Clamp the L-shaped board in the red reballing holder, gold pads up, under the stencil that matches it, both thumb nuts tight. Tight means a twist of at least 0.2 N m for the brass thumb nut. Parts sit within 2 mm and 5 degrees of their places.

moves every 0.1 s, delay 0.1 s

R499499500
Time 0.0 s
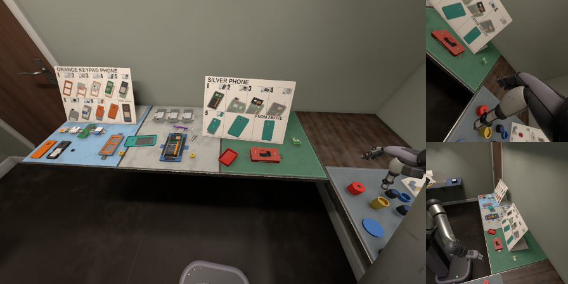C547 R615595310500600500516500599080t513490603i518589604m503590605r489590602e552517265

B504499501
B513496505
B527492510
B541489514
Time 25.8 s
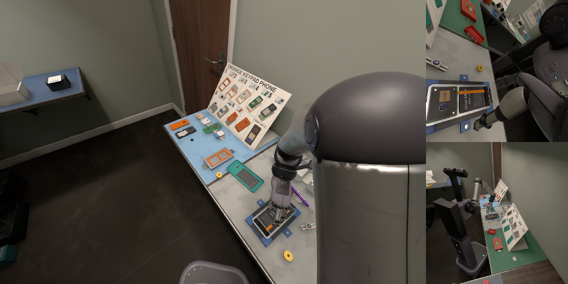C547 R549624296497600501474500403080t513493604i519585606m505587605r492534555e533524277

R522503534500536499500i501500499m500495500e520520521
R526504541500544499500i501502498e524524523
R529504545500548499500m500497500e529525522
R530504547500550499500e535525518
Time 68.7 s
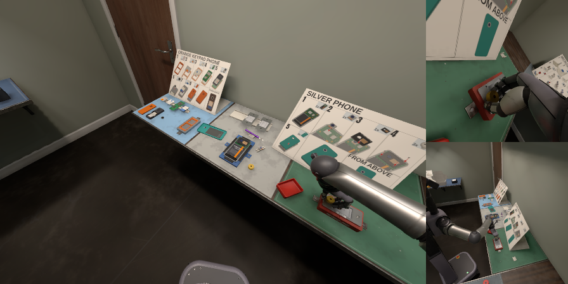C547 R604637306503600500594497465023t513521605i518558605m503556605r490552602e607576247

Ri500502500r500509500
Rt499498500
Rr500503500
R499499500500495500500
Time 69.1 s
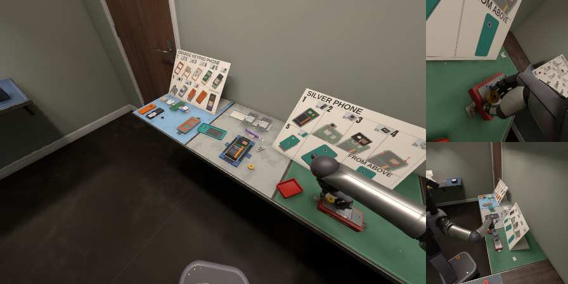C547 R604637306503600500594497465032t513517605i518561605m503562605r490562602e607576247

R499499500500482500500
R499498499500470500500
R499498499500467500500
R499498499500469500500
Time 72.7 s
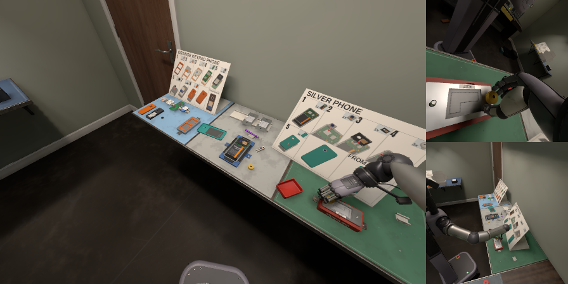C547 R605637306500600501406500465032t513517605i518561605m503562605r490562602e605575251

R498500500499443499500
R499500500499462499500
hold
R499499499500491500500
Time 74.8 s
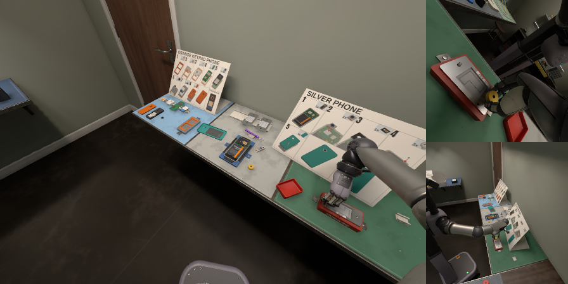C547 R604637306500600500441500419018t513524604i518555605m503554605r490550602e603574258

R499499499500549500500t501513496i499492498
R499499499500562500500m501494498
R499499499500570500500t501514496
R499499499500574500500
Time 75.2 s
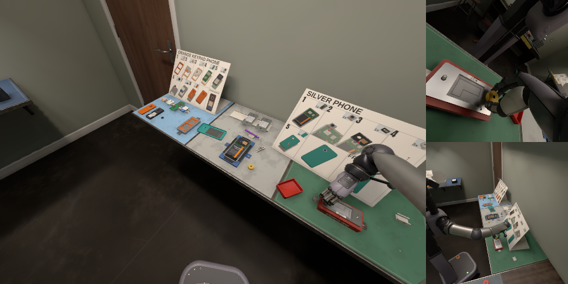C547 R604637306501600500407501463018t512524604i518555605m504554605r490550602e606575250

R500499499500576501500t502516496i499491498
R500499499501576501500t502518494i499490497m500493497
R500499499501576501500
R499500500501576501500
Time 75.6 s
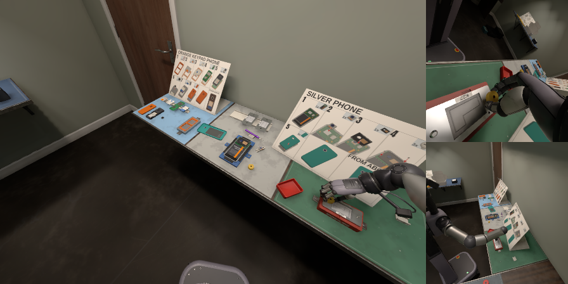C547 R605637306501600499408501540017t512525604i518555605m503554605r490550602e609577231

R499499500501574500500t502516495e495510440
R499499500501572500500
R499499500502568500500
R499499500502564500500
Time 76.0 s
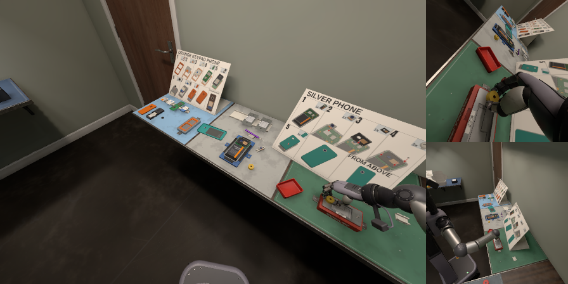C547 R605637306500600498461502592017t512525604i518555605m503554605r490550602e607579214

R499499499502562500500
R499499500501562500500
R499499500501563499500
R499499500501567499500
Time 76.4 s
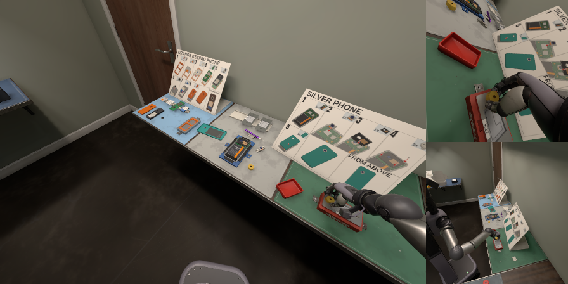C547 R604637306499600498524502597017t512525604i518556605m503555605r490550602e606579210

R499499500501571498500
R500499500501574498500
R500499500501576497500
R500499500500577497500
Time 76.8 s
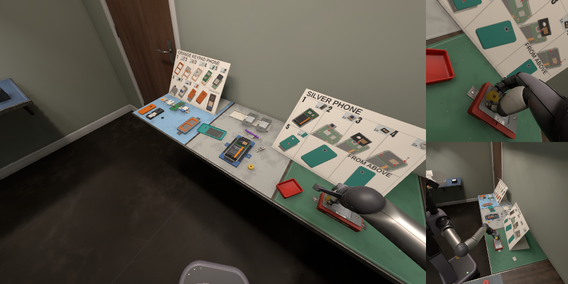C547 R604637306498600499583502555017t513525604i518556605m503555605r490550602e608578222

R500499500500575497500
R499499500499569497500
R499499500499559498500
R499499499499540498500
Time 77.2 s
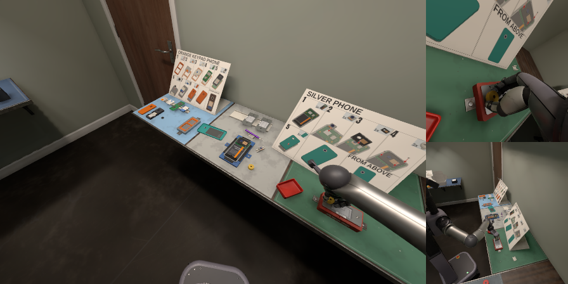C547 R604637306499600500599501484017t513524604i518555605m503554605r490550602e608575241

R499499499500523499500
hold
hold
hold
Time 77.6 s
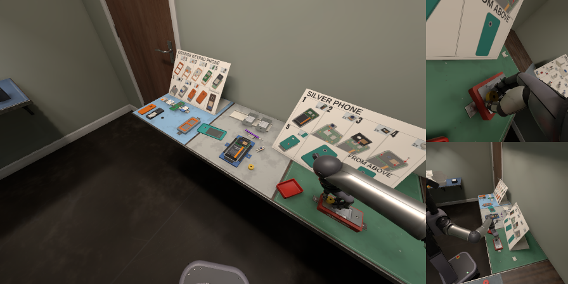C547 R604637306500600500594500465017t513524604i518555605m503554605r490550602e607575246

hold
Rt501513496i500492498m500495499
Rt500504499i500497499m500498499
Rt500499500i500501500m500501500r500501500
Rt500498500i500502500m500502500r500503500
Rt500497500i500504500m500504500r500504500
R499499500t500496500i500504500m500505500r500505500
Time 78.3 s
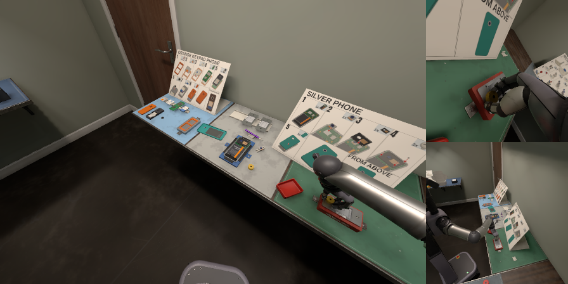C547 R604637306500600500594500465023t513521604i518557605m503556605r490552602e607575246

Rt500495500i499505500m500505500r500509500
Ri500502500r500509500
Ri500501500m500502500
Rt500499500r500503500
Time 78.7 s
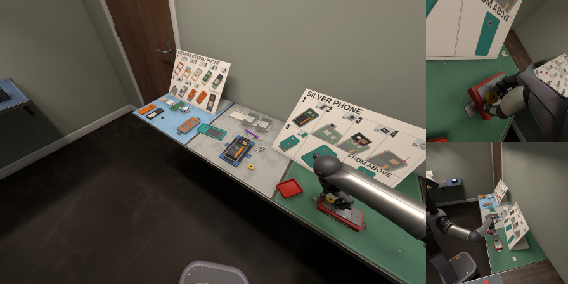C547 R604637306500600500594500465031t513517604i518561605m503561605r490561602e607575246

R499499500500497500500
R499499500500486500500
R499498499500470500500
R500498499500453500500
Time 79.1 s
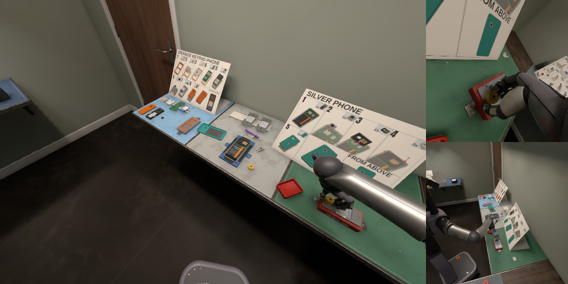C547 R604637306500600500597500475032t513517604i518561605m503561605r490562602e607575244

R500498499500439500500
R499498499500430500500
R499498499500426499500
R499497499501425499500
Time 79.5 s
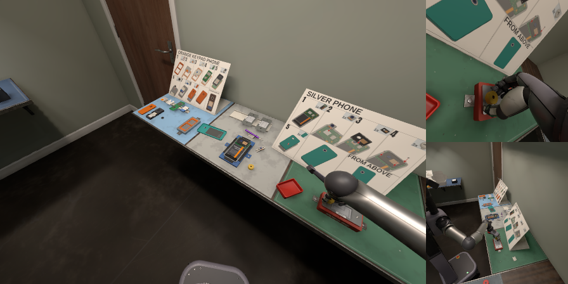C547 R604637306499600499592502540032t513517604i518561605m503561605r490562602e609578227

R499497499501425499500
R499497500502428500500e491506454
R500497500502431500500
R501498501502435500500
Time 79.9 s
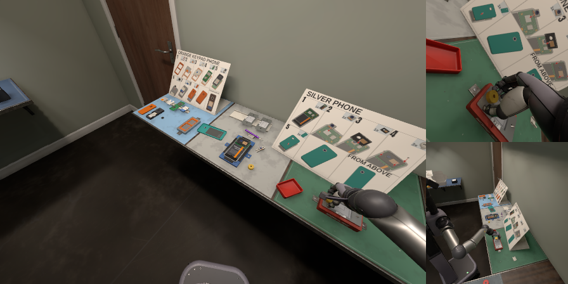C547 R604637306499600498538502592032t513517604i518561605m503561605r490562602e606580212

R502497502503438500500
R502498502503438500500
R502498502502436500500
R500498502502432500500
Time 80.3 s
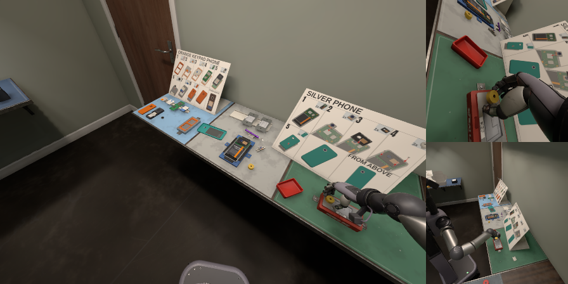C547 R605637306500600498474502597032t513517604i518561605m503561605r490562602e606580212

R499497502502428501500
R498497503502425501500
R498497503502424501500
R498498502501424501500
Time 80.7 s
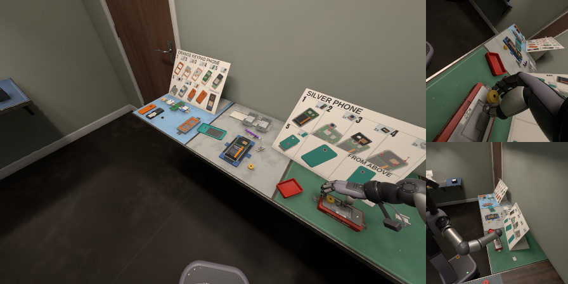C547 R605636306501600499415501553032t513517604i518561605m503561605r490562602e609577227

R498499502501424501500
R498499501500424501500
R498500501500423501500
R498500500499425500500
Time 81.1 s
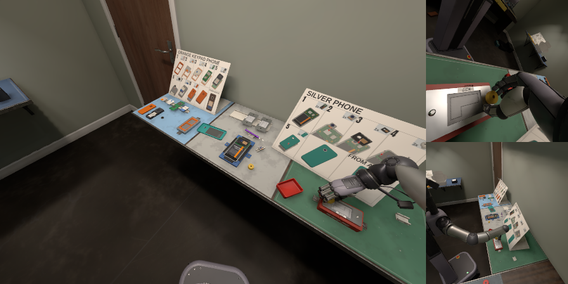C547 R605636306500600501403500477032t513517604i518561605m503561605r490562602e607574246

R498500500499431500500
R498500500499442500500
R499499500499460500500
hold
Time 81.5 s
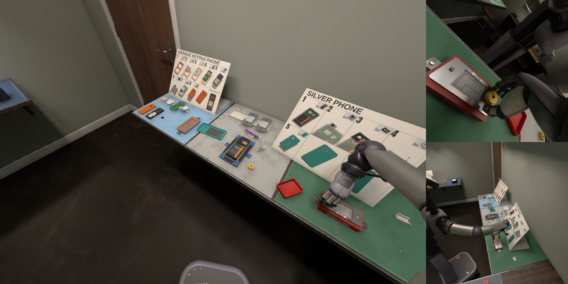C547 R604637306499600500437500423032t513517604i518561605m503561605r490562602e603573258

R499499500500490499500
hold
hold
hold
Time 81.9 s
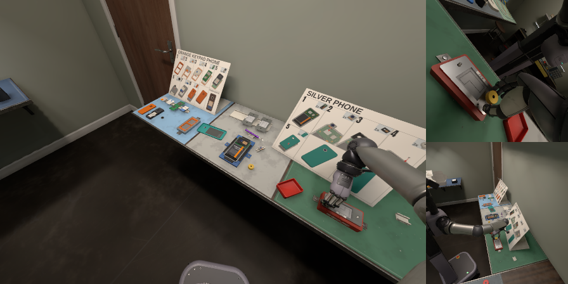C547 R604637306500600500444500417032t513517604i518561605m503561605r490562602e602572259

R499500499500500500500t500504500i500496500m500496500r500496500
Rt500505500m500495500r500495500
Rt500505500i500496500m500495500r500495500
Rt500504500i500496500m500495500r500495500
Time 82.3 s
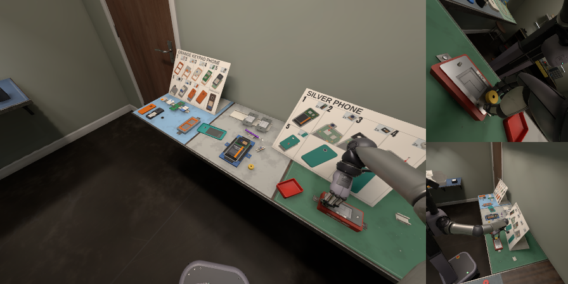C547 R604637306500600500444500417024t513521604i518558605m503557605r490558602e602572259

Rt500504500i500496500m500495500r500495500
Rt500504500i500498500m500495500r500495500
R499499500t500499500i500501500m500495500r500495500
Rt500504499i500497499m500499499r500496500
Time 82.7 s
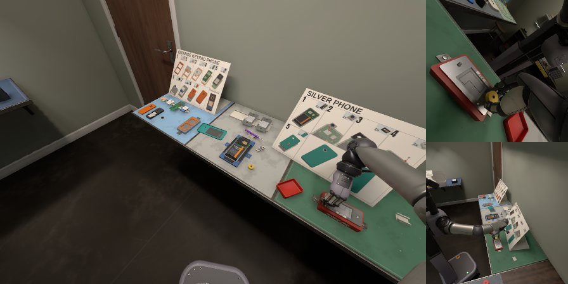C547 R604637306500600500444500417020t513522605i518557605m503553606r490552602e602572259

Rt500511497i499493498m500498498
Rt501514496i499492498m501497498
R499499500500502500500
R499499499500514500500m501496499r500499500e503504493
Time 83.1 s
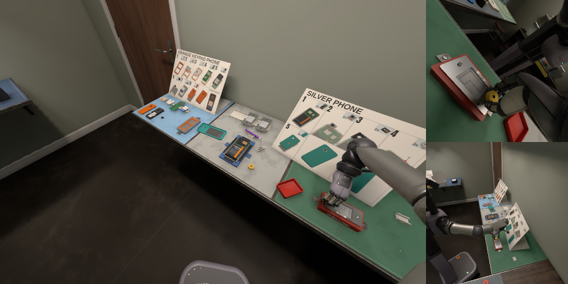C547 R604637306500600500444500417017t513524604i517556605m503553605r490550602e602572259

R499499499500529500500i500492498
R500499499500548500500m500495498
R500499499500561500500t501513496i500492498
R500499499500570500500
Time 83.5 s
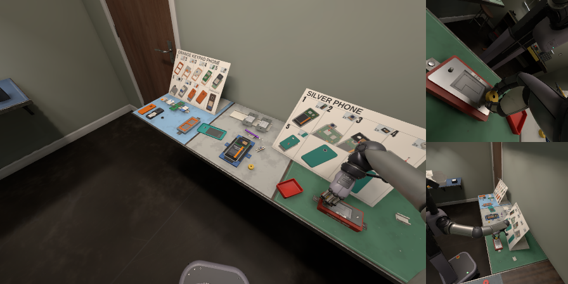C547 R604637306500600500416500445017t512524604i518556605m504553605r490549602e604574254

R500499499500574500500t502514496i499491498
R500499499500576500500t503516495i499490497m500494498
R499499499501576501500t504517495
R499499499501576501500
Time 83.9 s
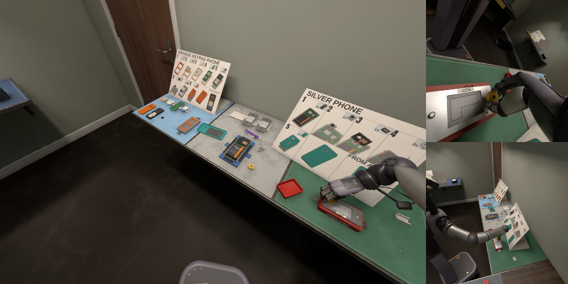C547 R605637306501600499402501519017t512525604i518556605m503553605r490549602e609575237

R499499499501576501500t504516495
R499499499501575501500e495513437
R499499499501574500500
R499499499502570500500
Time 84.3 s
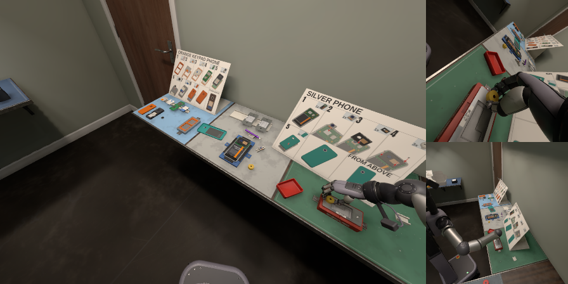C547 R605637306500600498444502583016t512525604i518556605m503553605r490549602e608580218

R499499499502566500500
R498499499502563500500
R498499500502562500500
R498499500501563499500e500505504
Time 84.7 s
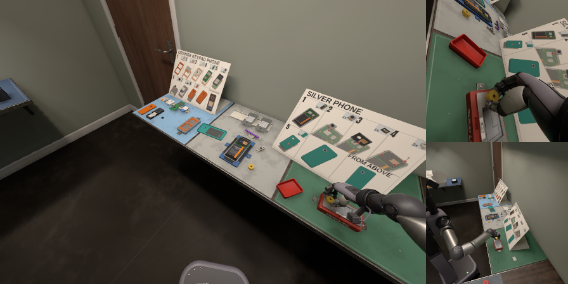C547 R605637306499600498508502600016t513526604i518557605m503553605r490549602e606580210

R498499501501567499500
R499499501501571498500
R499499501501574498500i499487496
R499499501501576497500
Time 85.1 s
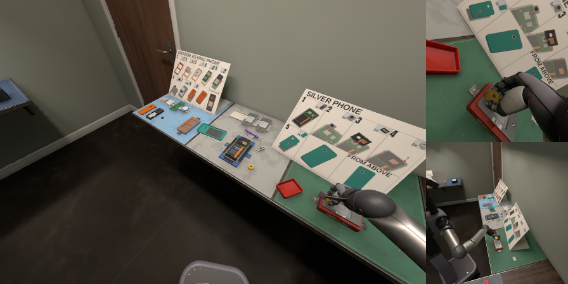C547 R604638306498600499571502570016t513526604i518556605m503553605r490549602e608580218

R499499501501576497500
R499499501500575497500e500485572
R499498501499569497500
R499498500499559498500i500489497
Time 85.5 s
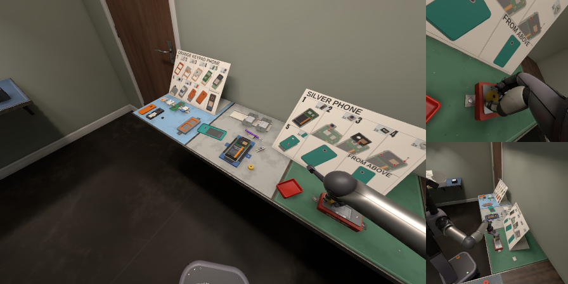C547 R604638306499600500600501500016t513525604i517555605m503552605r490549602e609575237

R499498500499540498500
R499499500499523499500
hold
hold
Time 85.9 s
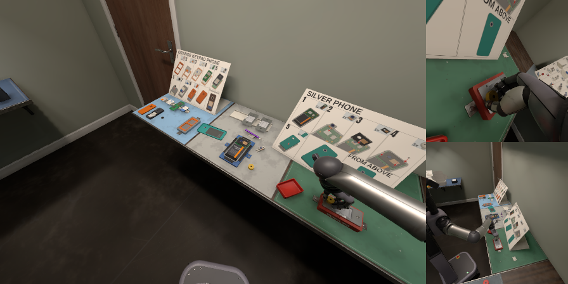C547 R604637306500600500594500466016t513525604i518556605m503552605r490549602e607574246

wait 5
R500499500
hold
hold
Rt501508498i500495499m500497499
Rt500501500i500501500m500499500
Rt500499500i500502500m500502500r500502500
Rt500498500i500503500m500503500r500503500
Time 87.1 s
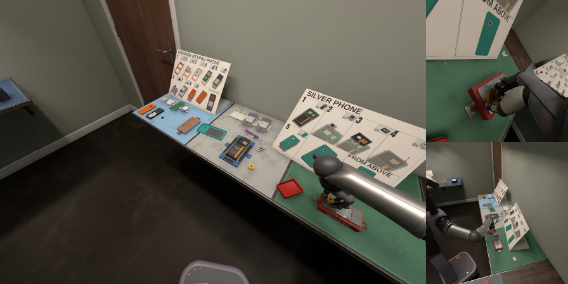C547 R604637306500600500594500465019t512523605i518557605m503553606r490549602e607574246

Rt500497500i500504500m500504500r500505500
Rt501494500i500505500m500508500r500509500
Ri500503500r500509500
Rr500508500
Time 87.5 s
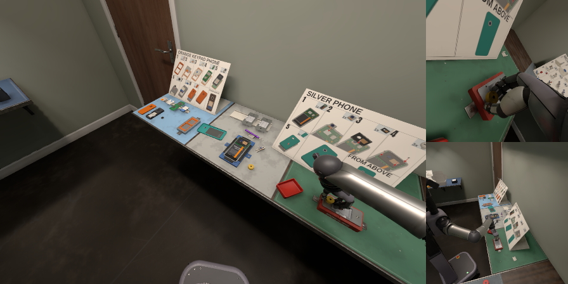C547 R605637306500600500594500465030t513518605i518561605m503560605r490557602e607574246

Rt500499500
hold
R499499500500492500500
R499499500500479500500
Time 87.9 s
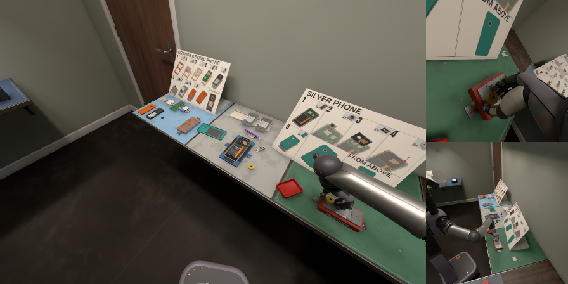C547 R604637306500600499594500466032t513517605i518562605m503562605r490562602e607574246

R500498500501461500500
R500498499501445500500
R499498499500434500500
R499497499500428499500
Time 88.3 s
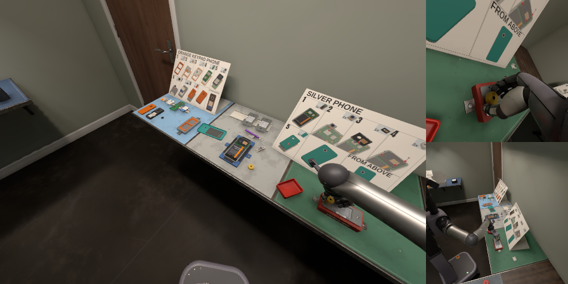C547 R605637306499600500599501513032t513517605i518562605m503562605r490562602e609576234

R498497499500425499500
R499497499501424499500
R500497500501426499500e490513446
R500498500502429500500
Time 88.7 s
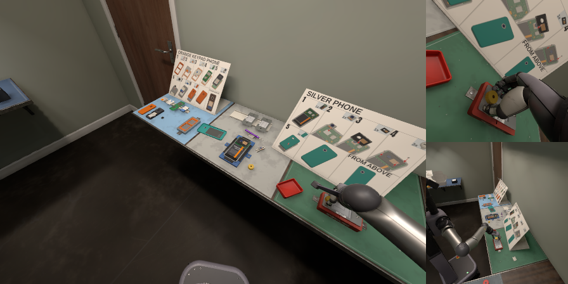C547 R604637306499600498561502579032t513517605i518562605m503562605r490562602e607581215

R501498500502432500500
R502498501502434500500
R502497502503436500500
R501498502503434500500
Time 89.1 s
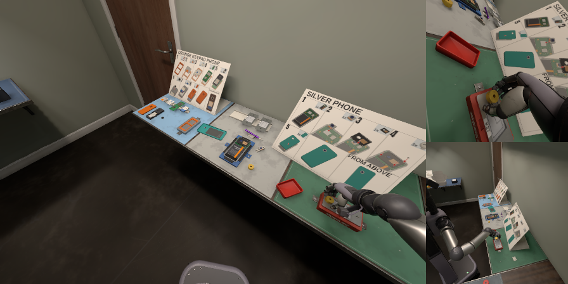C547 R605637306500600498496502600032t513517605i518562605m503562605r490562602e606582210

R500498503502432501500
R500498503502428501500
R499497503502426501500
R498497502502424501500
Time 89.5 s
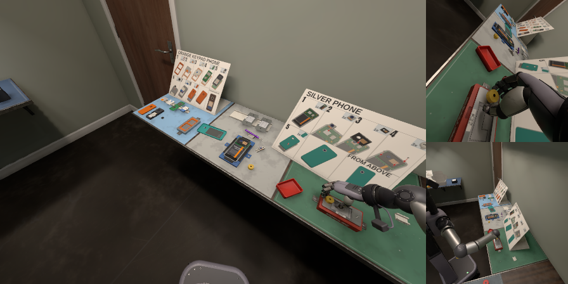C547 R605637306501600498431502572032t513517605i518562605m503562605r490562602e608579221

R498497502502424501500
R498498502501424501500e496486570
R498499502500424501500
R497499501500424501500
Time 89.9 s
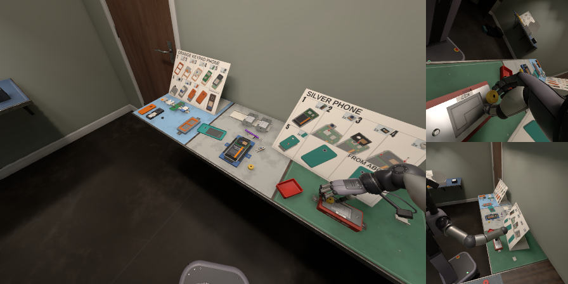C547 R605637306501600500400501502032t513517605i518562605m503562605r490562602e608574241

R497500501500424501500
R498500500499429500500
R498500500499437500500e487499535
R499500500499454500500
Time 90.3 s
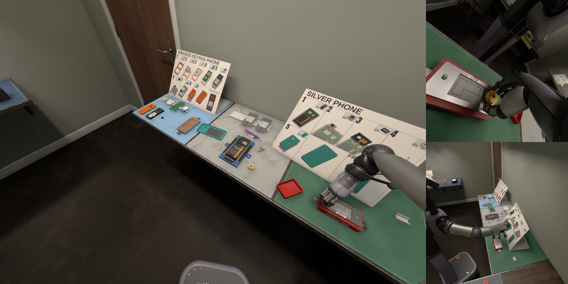C547 R605637306500600500426500433032t513517605i518562605m503562605r490562602e603572256

hold
hold
hold
hold
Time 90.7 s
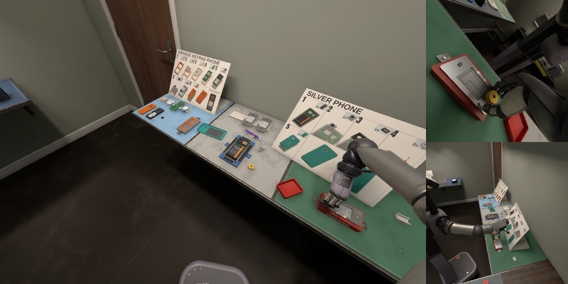C547 R605637306499600500443499418032t513517605i518562605m503562605r490562602e602573259

hold
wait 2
Rt500506500i499495500m500495500r500495500
hold
Rm500495500r500495500
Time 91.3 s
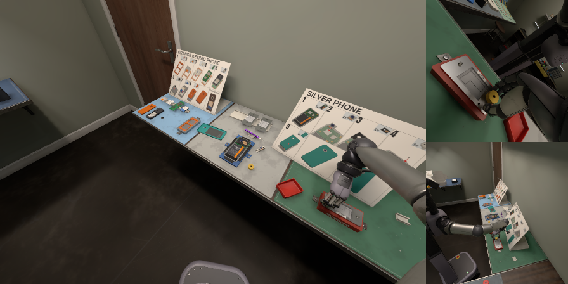C547 R605637306500600500443499418025t513521605i517558605m503559605r490558602e602573259

Rt500505500i500495500m500494500r500495500
Ri501500500m500495500r500495500
Rt500499500m500494500r500495500
Rt500502499i500497499m501499499r500495500
